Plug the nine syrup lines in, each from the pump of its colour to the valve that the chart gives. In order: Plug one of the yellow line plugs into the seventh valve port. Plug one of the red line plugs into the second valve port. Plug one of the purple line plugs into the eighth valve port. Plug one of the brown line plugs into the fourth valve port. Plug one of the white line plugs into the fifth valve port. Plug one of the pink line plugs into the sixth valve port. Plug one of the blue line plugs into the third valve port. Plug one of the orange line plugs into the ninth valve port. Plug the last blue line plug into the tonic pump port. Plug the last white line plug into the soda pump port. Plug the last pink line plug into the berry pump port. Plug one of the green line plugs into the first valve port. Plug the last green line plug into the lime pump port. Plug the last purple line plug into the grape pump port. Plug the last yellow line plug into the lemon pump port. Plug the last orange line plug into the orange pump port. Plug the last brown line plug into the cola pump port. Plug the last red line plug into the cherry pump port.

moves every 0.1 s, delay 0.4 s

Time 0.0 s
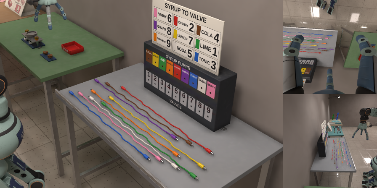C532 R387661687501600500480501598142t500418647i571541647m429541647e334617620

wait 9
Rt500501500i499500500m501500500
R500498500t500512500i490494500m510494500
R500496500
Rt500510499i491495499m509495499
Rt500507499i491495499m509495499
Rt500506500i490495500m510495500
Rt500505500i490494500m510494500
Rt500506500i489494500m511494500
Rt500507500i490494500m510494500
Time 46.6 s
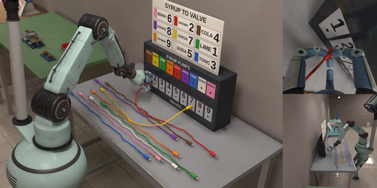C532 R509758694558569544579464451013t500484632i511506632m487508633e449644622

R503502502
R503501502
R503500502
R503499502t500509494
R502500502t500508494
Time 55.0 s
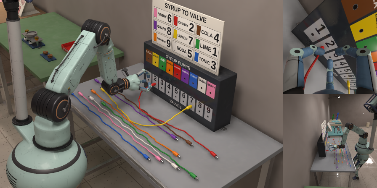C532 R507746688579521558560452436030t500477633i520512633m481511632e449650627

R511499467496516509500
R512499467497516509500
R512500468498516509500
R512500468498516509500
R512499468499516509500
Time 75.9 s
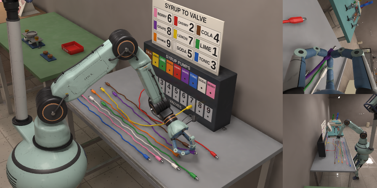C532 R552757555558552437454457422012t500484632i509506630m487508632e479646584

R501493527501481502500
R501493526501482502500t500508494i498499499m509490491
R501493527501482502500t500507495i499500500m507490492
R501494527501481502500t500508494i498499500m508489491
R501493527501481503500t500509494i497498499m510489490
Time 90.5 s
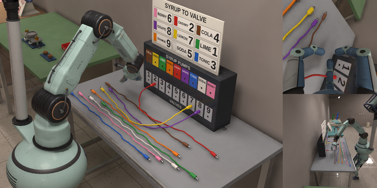C532 R476747699479574564571466562029t500477633i520512632m480511633e453637611

R467515531494485496500
R476520523496490497500
R486523513499495499500
R493521506
R498516503
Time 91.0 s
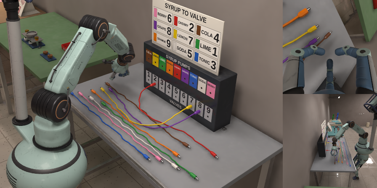C532 R457755716468583545547472584029t500477633i520512632m480511633e447648626

R500512501
R500509500
R500506499
hold
hold
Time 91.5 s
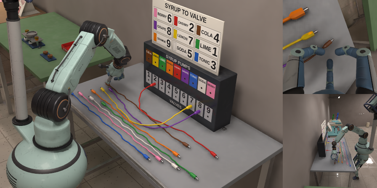C532 R453764720467584543543473586029t500477633i520512632m480511633e447656632

hold
R496504503
R492508507
R490510508500499500500
R491510507
R493510506500499500500
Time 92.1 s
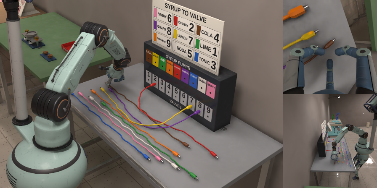C532 R453766720467584543543473586029t500477633i520512632m480511633e447657633

R495509504
R497508502
R499507501
R500505500
R500504500
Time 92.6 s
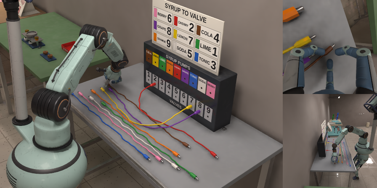C532 R448772724466584543542473587029t500477633i520512632m480511633e446662636

hold
hold
R500502500t500505500i496498500m504498500
R500503501
R500503501i496498500m505497500
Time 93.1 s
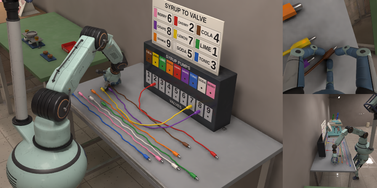C532 R448774724466584543542473587029t500478633i520512632m480511633e446664637

R500503501t500504500i496497500m505497500
R500504501i496497500m504497500
Rt500499500i500499500m501499499
R499504500t500500498i497498498m503498497
Rt500502498i496497497m504498496
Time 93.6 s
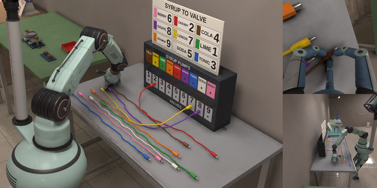C532 R448775724466584542542473587019t500483632i516509632m485509633e446664637

Rt500502499
Ri496498499
hold
hold
R500498499506500504500i498499500m503497498
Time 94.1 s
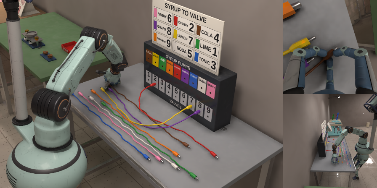C532 R448775724466584543542473587017t500484631i515508631m487508632e446664637

R501492498512500509500
R502486498514500511500t500503499i498499500m504496498
R502485499514499512500t500504498m504495497
R502485499515500512500i498499500m505495497
R502484499515501511500t500505497i497499499m506494495
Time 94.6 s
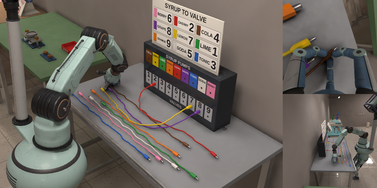C532 R448773724461577550544468584015t500483632i513507630m487508632e448664636

R504480496511506508500t500506497i497498499m507493495
R507476493506511504500m508492494
R512477488502515501500t500507496i497498499
R517481483499517500500
R522486479498518500500i498499500m507491493
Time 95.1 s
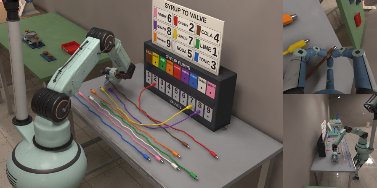C532 R449763724450554568554458573013t500484632i511506630m487508632e454662632

R526487476498518499500t500508495m508491492
R527489476497518499500t500507495m507491493
R527489477497518500500i499500500
R527489477497518500500t500508494i498499499m508490491
R527489476497519499500t500507495i499500500m507490492
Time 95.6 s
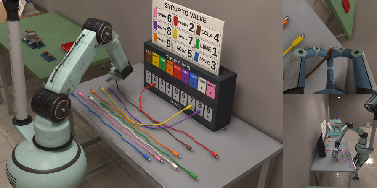C532 R459753715474554580574458552012t500484632i510506630m488508633e452647622

R526490476497519500500t500508494i498499499m508489491
R526491477497518500500t500509494i497498499m509488490
R528492477497518500500i499499500m508489491
R528495477498518500500i498499500m510488490
R528497477498519501500t500511493i497498499m511488489
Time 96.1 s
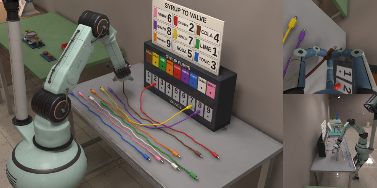C532 R475747702502558581588460526012t500484632i510506630m487508633e449636613

R528499477497519501500
R528499477497518500500t500510493
R528499477498518501500m511487489
R528500477498519501500
R528500477497519501500i498499500
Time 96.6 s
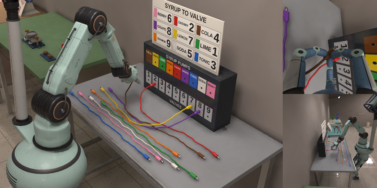C532 R491745689529562573592461497012t500484632i509506630m487507633e448631607

R528501477497519501500
R527503479498518501500
R526510479498517502500i500499500m511487488
R525516481498516502500
R520520486499510500500
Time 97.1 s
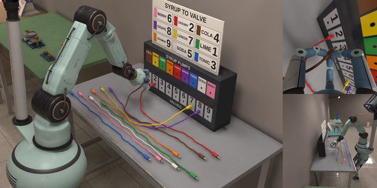C532 R507745676550566557587462467012t500484632i509506630m487507633e448630604

R515522492
R512518499t500509493i502500502m510489490
R510512504t500508494i503500502m508491492
R509508506
R508505506m509491491
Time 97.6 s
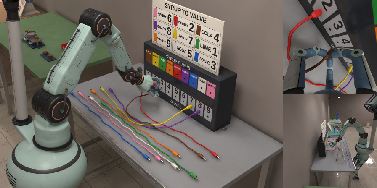C532 R520754667560568543578463450012t500484632i509506630m487507633e454635607

R506502505i500500501
R505500504
R504499504
R503500503
R501500501
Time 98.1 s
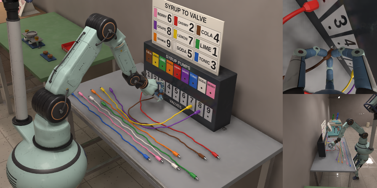C532 R524758670560568543578463450013t500484632i512506631m487507633e458640610

hold
hold
hold
R503500500499498502500
R505500500498496503500
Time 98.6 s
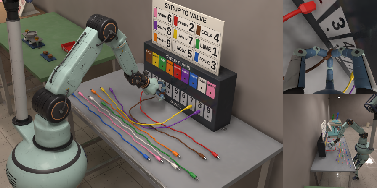C532 R526758671560568543578463450013t500484632i511506632m487507633e459641610

R506500500498495503500
R506501499498496502500
R505501500
R504501501
R503501501
R503501501
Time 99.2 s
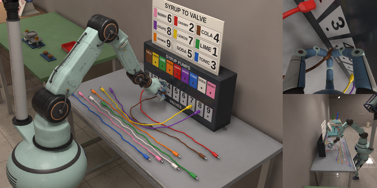C532 R528758671555571544582465455013t500484632i511506632m487507633e460641609

R503500502
R502500502
Rt500509494i499501500m510490491
R501500501t500508494m509490491
hold
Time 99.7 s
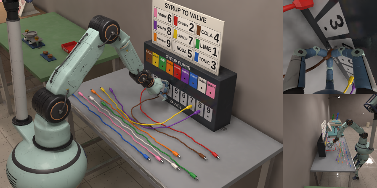C532 R529759671554571544583465456013t500484632i512506632m487507633e461642609

hold
hold
R501500501501500499500t500508495
R502499502503500497500t500509494i498500500m510490490
R503499502505500494500i497499499m511489489
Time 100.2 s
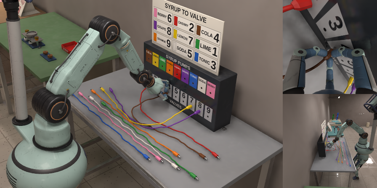C532 R530759672554571544583465456014t500484632i511506631m487507633e461642609

R504499502506500492500t500510493i496498498
R504499502507500491500
R504499502507500491500i498499499
R502500501505500495500i500500501
R502500501502500498500
R502499501
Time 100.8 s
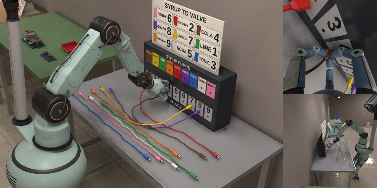C532 R531758673560563549579461453012t500484632i509505631m486507632e462644610

hold
Rt500508495m509492493
R501500500t500503499m503497498
R500501499500500500500t500499500i501501500m499500500
Rt500497500i503502500m497501500
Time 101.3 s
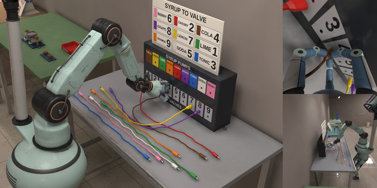C532 R531758673564557553577459451012t500484632i509505631m486507632e463645611

R500501499501500499500t500495500i505503500m495502500
R499503499504501494500t500493501i509505501m494504500
R499505499508501489500t500493501i508504501
R499505500510501487500t500496500m498502500
R499504500511501486500t500501499
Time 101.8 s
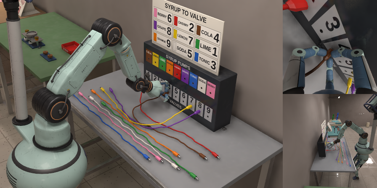C532 R531758673564556553577459451018t500480632i511507631m484508632e463646611

R498504499511502486500t500503500
R498504500510502487500
R498502500507501491500
hold
hold
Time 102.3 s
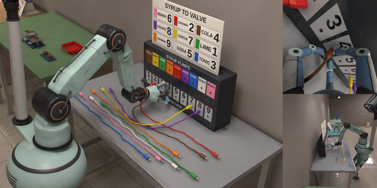C532 R531760672575530559565452441030t500476632i519511633m480511632e468657617

hold
Rt500505500i496498500m504498500
hold
Rt500505500i496498500m504498500
Rt500504500i496497500m504498500
Rt500504500i496497500m504498500
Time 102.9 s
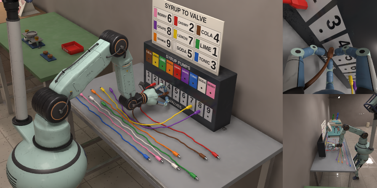C532 R530760673578521560561451438029t500477633i519511633m480511632e469662620

Rt500504500i498499500m504498500
Rt500499499i500500499m504498500
Rm504498500
Rm504498500
Rm504498500
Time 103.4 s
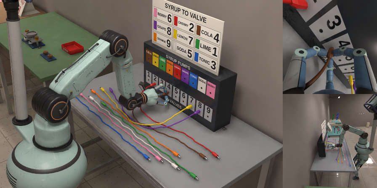C532 R530760673578521560561451438016t500484633i514508633m486508633e469662620

Rt500503499i497498498m503498498
R500499501t500507497i492495495m507496494
Rt500508496i490495494m508496493
Rt500508496i489494494m509495493
R500501500i489494493
